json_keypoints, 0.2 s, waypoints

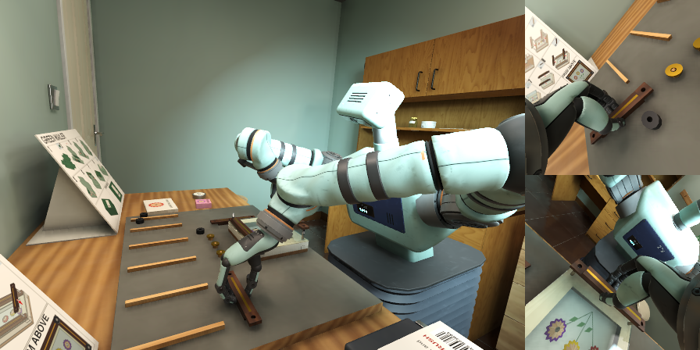R 437 -61 910, -1 -2 -100, -100 -1 1, 15, tips 13 25 104, 18 53 105, 3 53 105. L 638 149 851, 0 0 -100, -100 0 0, 15, tips 12 -25 104, 17 -52 105, 4 -53 105. Base. Camera 783 514 1131, -43 -88 -19, -90 43 5
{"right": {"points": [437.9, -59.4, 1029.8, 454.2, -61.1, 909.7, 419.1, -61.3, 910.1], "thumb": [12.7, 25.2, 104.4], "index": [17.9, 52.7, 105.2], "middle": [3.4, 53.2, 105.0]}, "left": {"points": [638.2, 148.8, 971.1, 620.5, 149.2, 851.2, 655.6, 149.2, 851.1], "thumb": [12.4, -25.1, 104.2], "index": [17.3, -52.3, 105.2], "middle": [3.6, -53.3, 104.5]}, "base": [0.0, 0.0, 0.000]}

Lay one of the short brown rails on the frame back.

{"right": {"points": [436.4, -59.1, 1023.8, 445.6, -60.8, 903.7, 425.0, -60.9, 904.0], "thumb": [14.5, 41.4, 99.2], "index": [17.2, 42.7, 101.9], "middle": [3.6, 48.2, 103.0]}, "left": {"points": [637.4, 147.8, 972.1, 626.9, 148.3, 852.2, 647.5, 148.3, 852.1], "thumb": [13.7, -40.3, 99.2], "index": [16.8, -42.2, 101.9], "middle": [3.7, -49.5, 103.6]}, "base": [0.4, 0.3, 0.000]}
